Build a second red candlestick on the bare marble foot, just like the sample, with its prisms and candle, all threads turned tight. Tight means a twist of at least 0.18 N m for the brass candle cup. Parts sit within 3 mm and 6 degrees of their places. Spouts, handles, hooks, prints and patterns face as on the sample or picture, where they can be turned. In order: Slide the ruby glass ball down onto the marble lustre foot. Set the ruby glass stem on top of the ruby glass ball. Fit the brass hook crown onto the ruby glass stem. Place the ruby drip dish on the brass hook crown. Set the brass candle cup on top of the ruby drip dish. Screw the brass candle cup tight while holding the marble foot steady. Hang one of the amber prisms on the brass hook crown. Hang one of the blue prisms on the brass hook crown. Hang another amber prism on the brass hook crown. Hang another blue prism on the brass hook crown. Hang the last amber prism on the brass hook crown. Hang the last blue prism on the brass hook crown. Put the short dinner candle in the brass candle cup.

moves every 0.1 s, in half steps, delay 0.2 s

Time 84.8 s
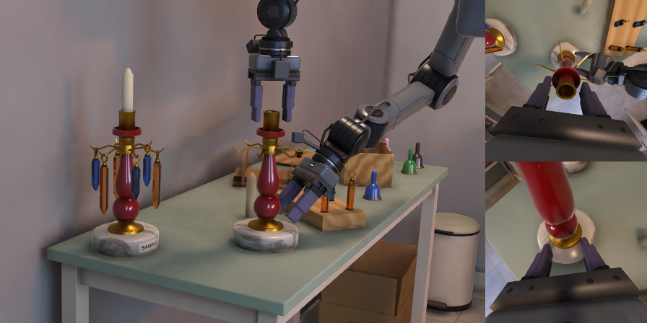C512 R527615642438574473460500591056e621552721 L519565638500600500592500539055e516460574

L500500500501398502500
L500500500500396500500
L500500500500398500500
L501500502500398500500e498518497
L500500500500398500500e499504498
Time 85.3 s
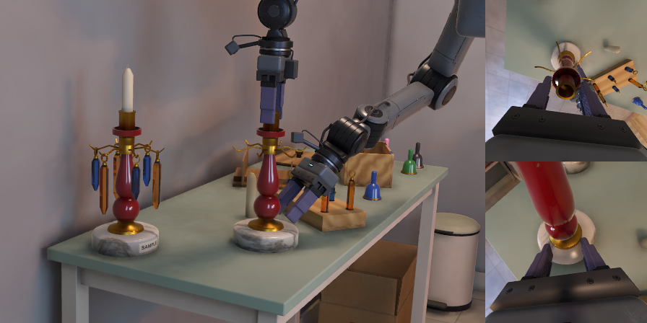C512 R527615642438574473460500591056e621552721 L519565639500600500519500598055e515465572

L500502500500398500500e500492500
L500502500500398500500e500494500
L500500500500398500500
L500498500501396502500e501498502
L500500500500396500500e501490502
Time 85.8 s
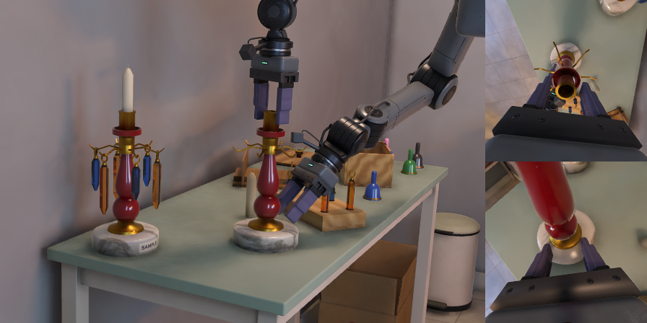C512 R527615642438574473460500591056e621552721 L519565638500600500429500571055e514466572

L500500500500398500500
L500500500500398500500e500498500
L500500500500398500500e500494500
L500500500501398502500
L500500500501402502500e498518494
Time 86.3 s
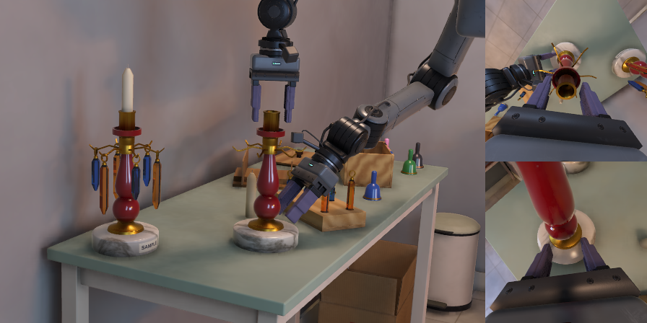C512 R527615642438574473460500591056e621552721 L519565638500600500402500480055e514466572

L502500499502420499500
L498500501502442499500e501498502
L500500500500468500500
hold
L500500500
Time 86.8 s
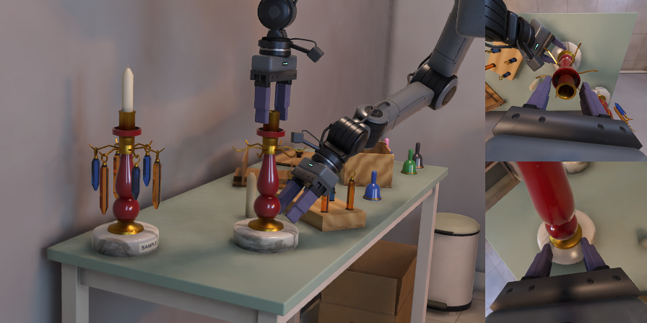C512 R527615642438574473460500591056e621552721 L519565639500600500440500420055e514469571

hold
hold
hold
R496510498 L500500500500500500474
R493518498 L500500500500504500500
R495518497 L499500498500522500500
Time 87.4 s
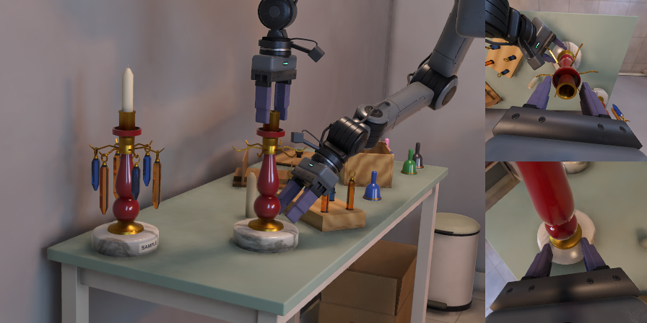C512 R527615642438574473460500591056e621552721 L519565639500600500442500419055e514468571

R496514498 L500500500500546500500
R497512500 L500500500500574500500
R499514498 L500500500500596500500e504478512
R499516498 L500500500500604500500
L500500500500606500495
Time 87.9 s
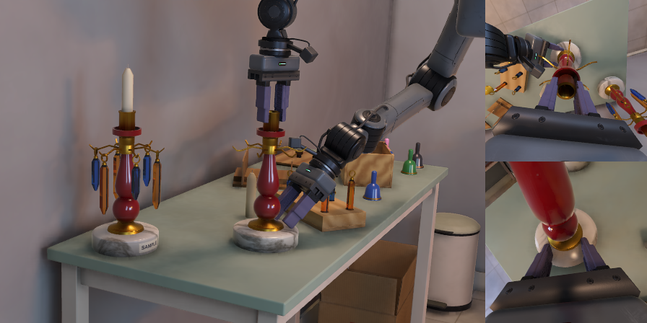C512 R526618642438574473460500591056e620553720 L519565638500600500413500451033e514467571

L500500500498606501500e506474513
L500500500498606501500
L500500500500606500500
L500500500500606500500e508472514
L500500500500606500500
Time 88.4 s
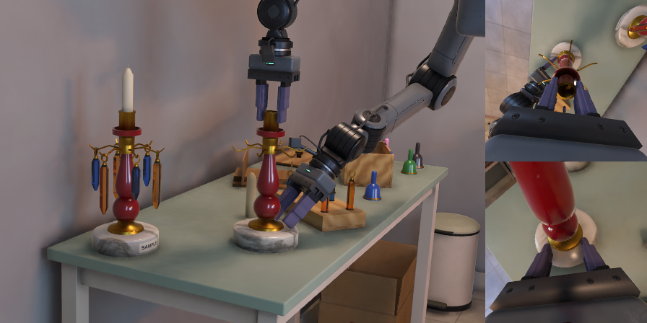C512 R526618642438573473460500592056e620552720 L519565638500600500412500547033e516460574

L500500500500606500500
L500500500500606500500e510474515
L500500500500606500500
L500500500500606500500
L500500500498606501500
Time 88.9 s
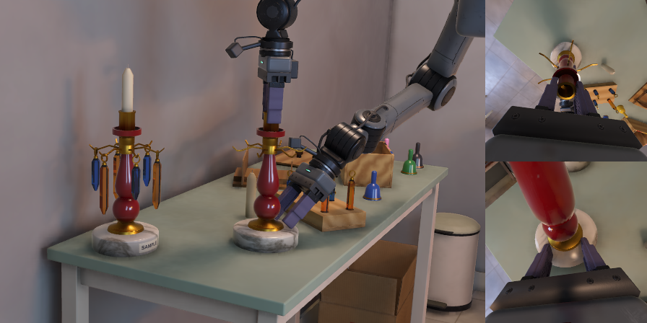C512 R526618642438573473460500591056e620553720 L519565638500600500494500600033e518453577

L500500500498606501500e503492508
L500500500500606500500e499504498
L498500501500606500500e500502500
L500500500500606500500e500502500
L498500501500604500500e500502503
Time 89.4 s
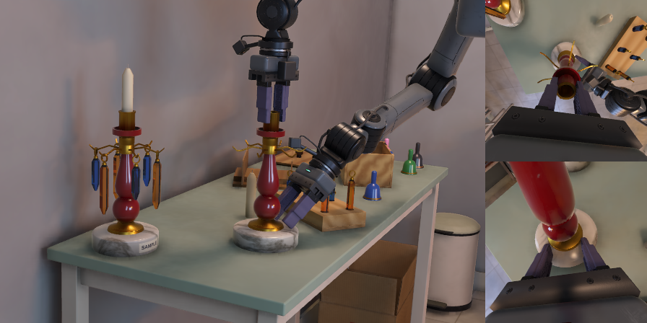C512 R526618642438573473460500591056e620553720 L519565638500600500575500566033e519449579

L501500502500604500500e498504501
L501500502500606500500e499502498
L501500502500606500500
L501500502500606500500e501498502
L501500502500606500500e499502498
